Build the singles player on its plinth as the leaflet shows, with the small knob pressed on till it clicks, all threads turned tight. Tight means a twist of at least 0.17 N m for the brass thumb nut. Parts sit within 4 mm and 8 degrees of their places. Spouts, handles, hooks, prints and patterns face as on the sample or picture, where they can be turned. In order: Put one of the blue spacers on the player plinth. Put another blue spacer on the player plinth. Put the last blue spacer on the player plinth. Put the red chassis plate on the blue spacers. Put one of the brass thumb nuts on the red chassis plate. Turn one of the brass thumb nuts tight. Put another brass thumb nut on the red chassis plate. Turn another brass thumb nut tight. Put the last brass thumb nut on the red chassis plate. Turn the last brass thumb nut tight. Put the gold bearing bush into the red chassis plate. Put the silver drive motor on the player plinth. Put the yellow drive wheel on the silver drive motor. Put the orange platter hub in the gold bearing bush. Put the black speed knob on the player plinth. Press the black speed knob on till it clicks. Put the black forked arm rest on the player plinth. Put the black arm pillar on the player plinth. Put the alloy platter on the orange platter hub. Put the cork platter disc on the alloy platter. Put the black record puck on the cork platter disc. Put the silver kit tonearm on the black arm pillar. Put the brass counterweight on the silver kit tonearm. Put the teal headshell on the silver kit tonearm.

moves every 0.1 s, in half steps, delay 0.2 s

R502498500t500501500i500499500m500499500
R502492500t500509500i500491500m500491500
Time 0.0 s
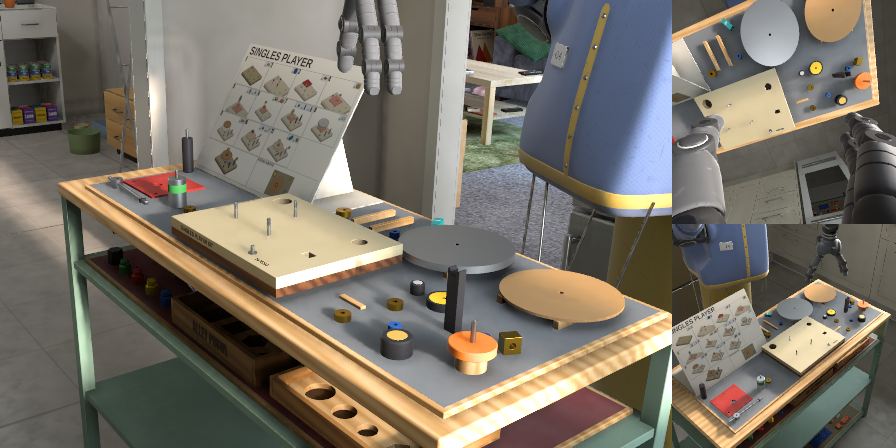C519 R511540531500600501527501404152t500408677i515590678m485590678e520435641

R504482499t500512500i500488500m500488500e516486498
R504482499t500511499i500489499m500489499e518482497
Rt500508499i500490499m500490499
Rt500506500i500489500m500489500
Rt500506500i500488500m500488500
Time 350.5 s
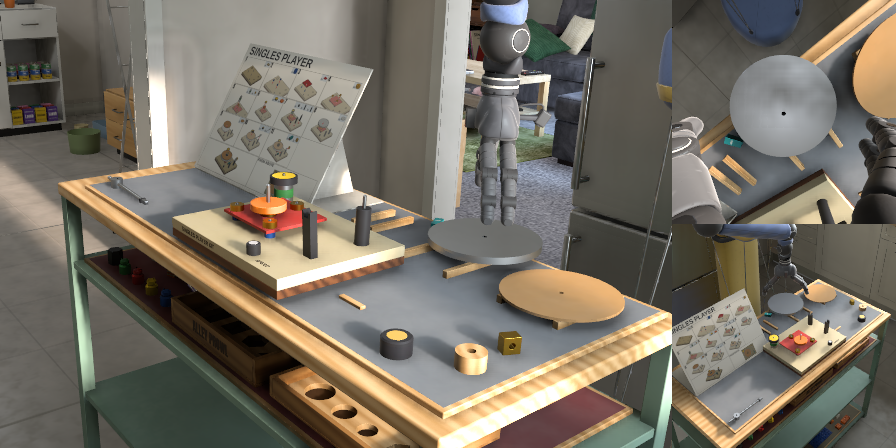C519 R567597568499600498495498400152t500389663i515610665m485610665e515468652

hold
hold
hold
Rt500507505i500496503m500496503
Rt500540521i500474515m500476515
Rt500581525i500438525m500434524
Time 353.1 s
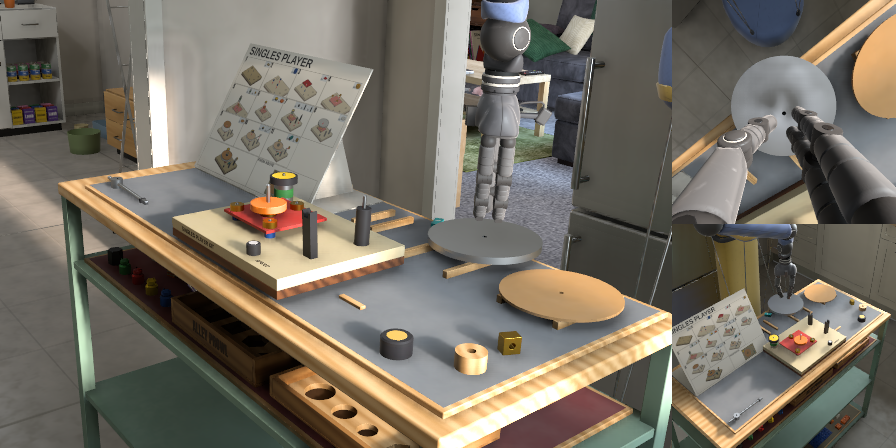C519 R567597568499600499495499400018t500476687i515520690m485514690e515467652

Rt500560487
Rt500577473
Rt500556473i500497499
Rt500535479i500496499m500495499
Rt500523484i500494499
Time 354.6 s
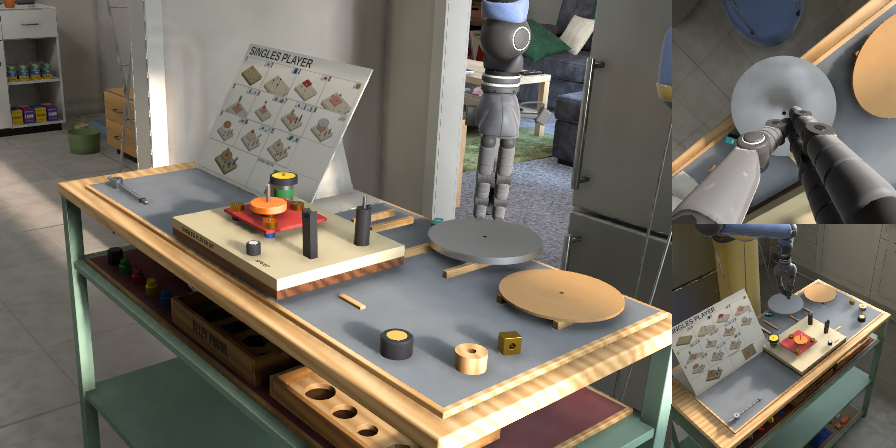C519 R567597568499600499495499400000t500503681i515515690m485514690e515467652

Rt500485501
Rt500485500
Rt500486499
Rt500486498
Rt500485498
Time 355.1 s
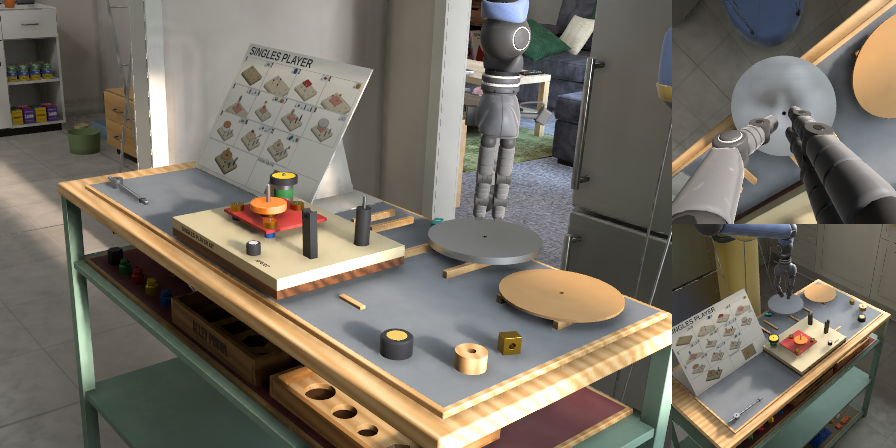C519 R567597568499600499495499400013t500478685i515515690m485513690e515467652

Rt500490498
R496496501502492500500t500496498
R486494500506478499500t500501498
R480494501510470500500t500503498
R478496501512466502500t500504498
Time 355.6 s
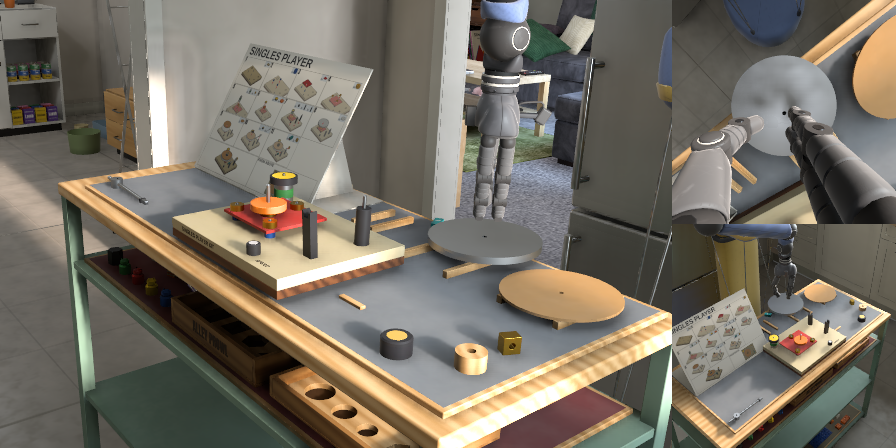C519 R566596568499600499498499400031t500461681i515515690m485513690e515467652

R476496502512464502500t500505498
R476494504512464502500t500505497
R478494503513466504500t500505497e499482470
R480494503513466506500t500505497
R478494501511464506500t500505497
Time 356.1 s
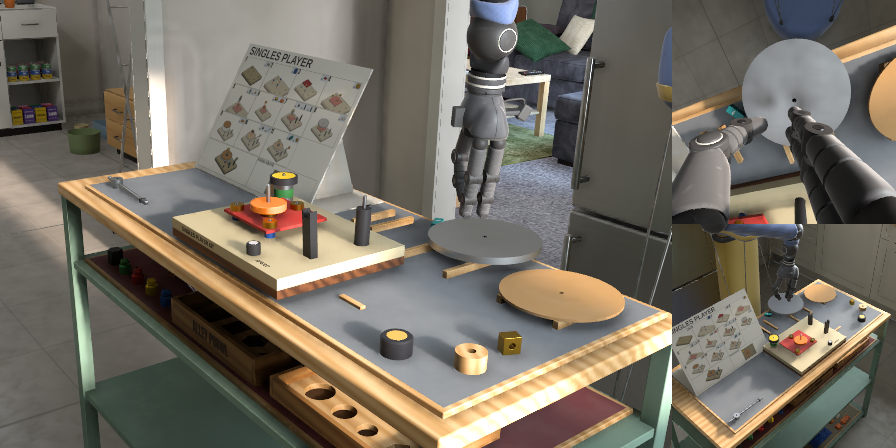C519 R559596569497600509529509405024t500467678i515515690m485513690e515464646

R478494501511464506500t500505497
R478494503511464506500t500505496e503472467
R480494503509466509500e508452458
R478494503509466509500t500501499e508462462
R480494503509466509500e503482477
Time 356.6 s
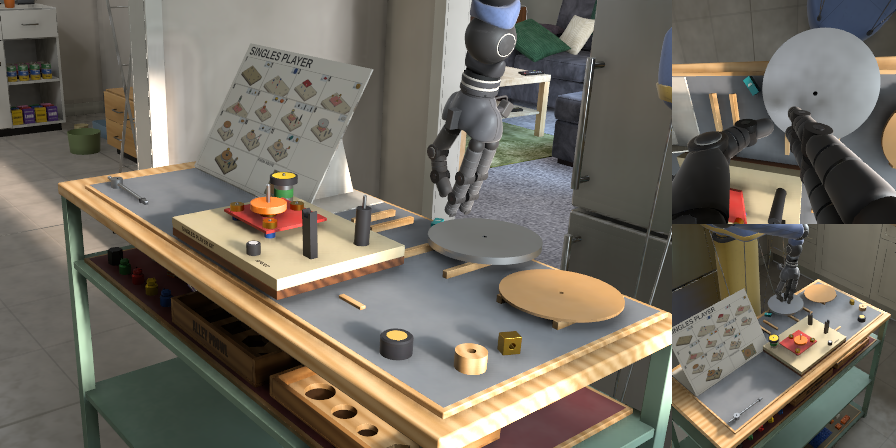C519 R552595570488598517558521421016t500476673i515515690m485513690e515459636

R478494503508466511500t500499502e500492486
R479496505508464511500t500498502e500496488
R479496505508464511500t500497502e502496488
R479494505506464511500t500496502
R481494505506466511500t500496502
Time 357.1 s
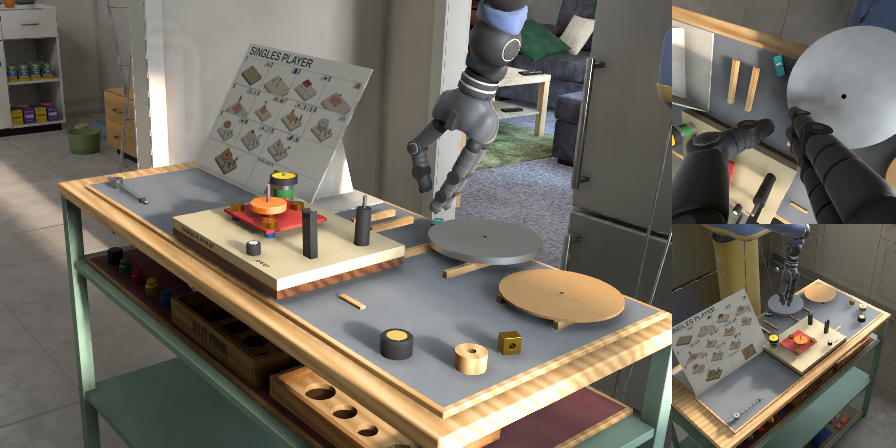C519 R545594571474595518578532446016t500476673i515515690m485513690e517452628

R479494505506466511500t500498501
R479494505504466512500t500501500
R479494505502464514500t500502499
R479494505502464514500t500503498e498504527
R479494505502466512500t500503498e498506539
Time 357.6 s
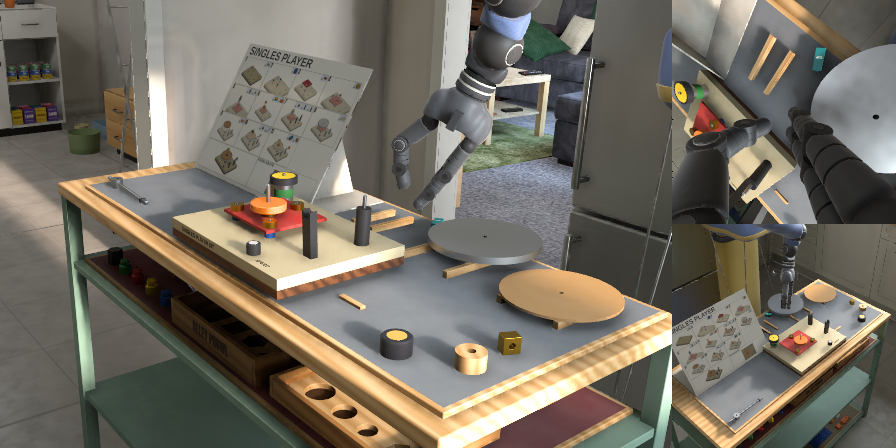C519 R538593573460591512588542476019t500472675i515515690m485513690e517452629

R481494507500466512500e497512557
R479496509500464514500e495526574
R479496509498464514500e497542598
R481496509498466512500
R483496511496466513500t500498501
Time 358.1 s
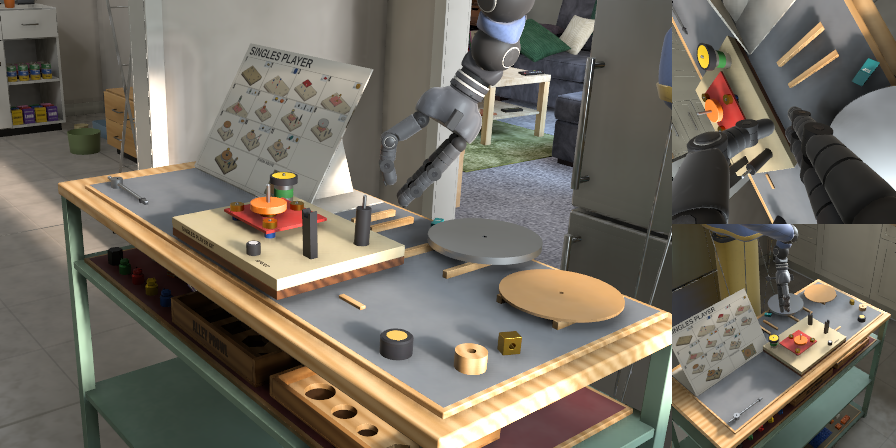C519 R531592574448585497585552506016t500476673i515515690m485513690e516454639

R487496508496468513500
R491496509496472511500t500497502
R495496509494474511500
R498498510493476509500
R498498510493478509500
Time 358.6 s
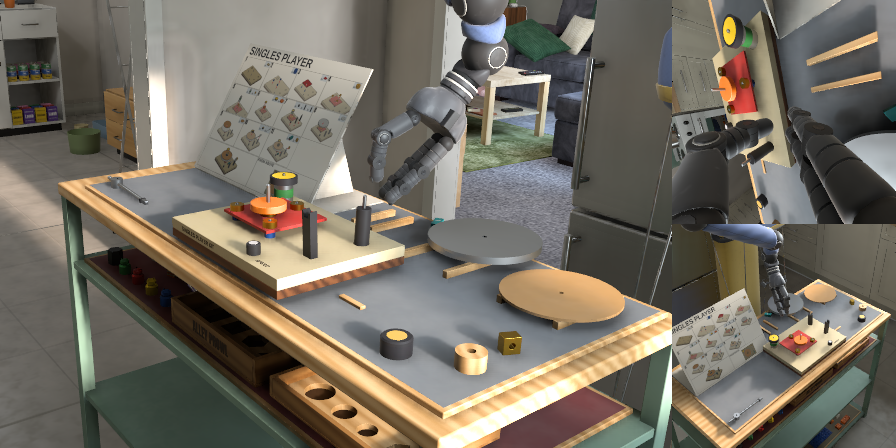C519 R526592576443579479574561529018t500474674i515515690m485513690e519464669

R499496508493480509500t500501499
R501496508491480509500t500502498
R503496508491480509500t500503498e588570648
R506496513489480510500e592562638
R509498517489478510500e590548622
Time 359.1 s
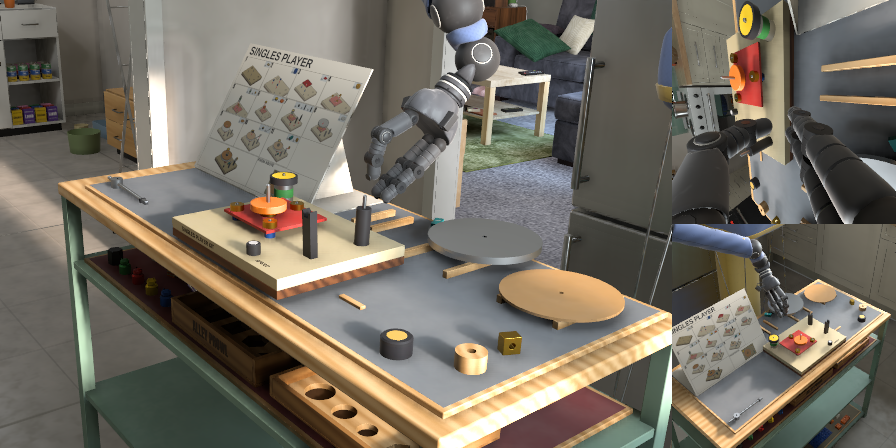C519 R524592578441573464561568540018t500474674i515514690m485513690e532479704

R511498519487480510500
R517496518486482512500
R527498520486486514500t500499501
R538502522486490514500t500498502
R542504524484492513500t500498502
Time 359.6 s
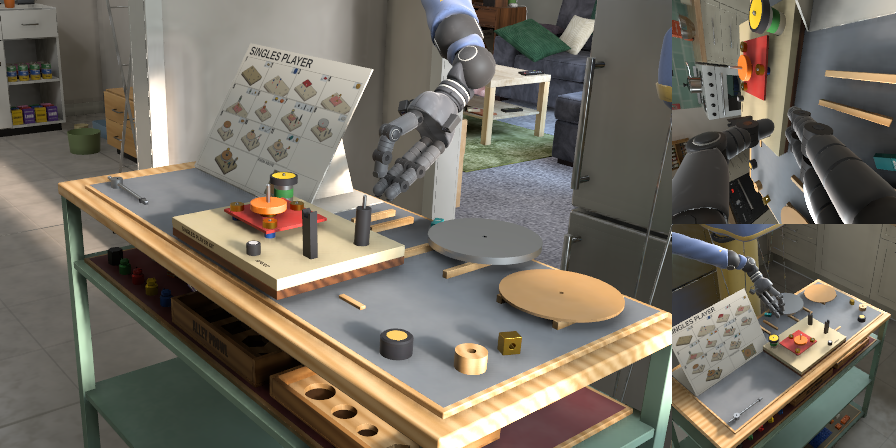C519 R527593582443564450547577544016t500476673i515514690m485513690e550489729

R543506528484492515500t500498501
R549506531484494517500
R556508532482496517500
R559508531482496515500t500501499
R561508531482498515500t500502499e474550462
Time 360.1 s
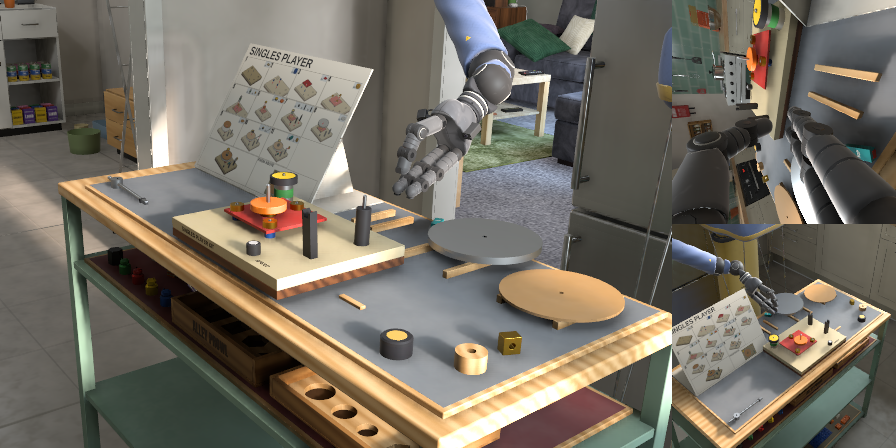C519 R537594589440551438534586537018t500473675i515514690m485513690e554495733

R567508530482498517500t500503498
R565508528482498517500
R554506520486498512500
R538502508491498509500
R531502501t500499501e508532497
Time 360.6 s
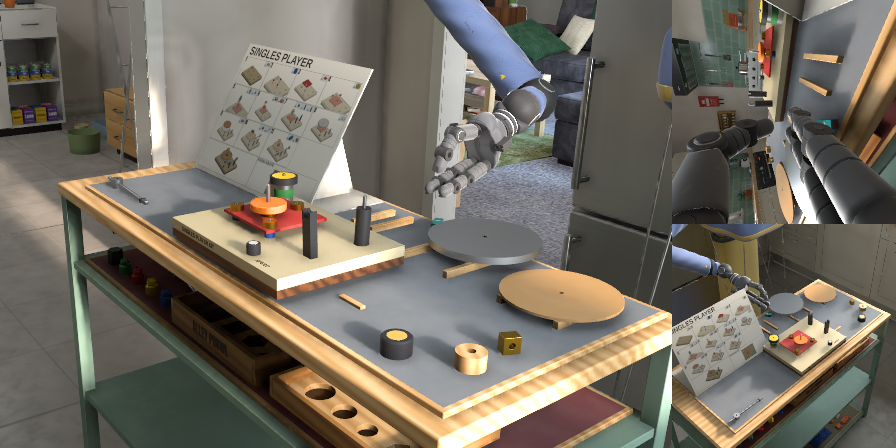C519 R553596598437533430522594525016t500476673i515514690m485513690e548509724

R531502501495500505500t500498501e518530513
R529502504t500498502e528526522
R529500504494500503500t500498502e528522526
R527500504495498505500t500498501e528518524
R527502504495498505500e528518524
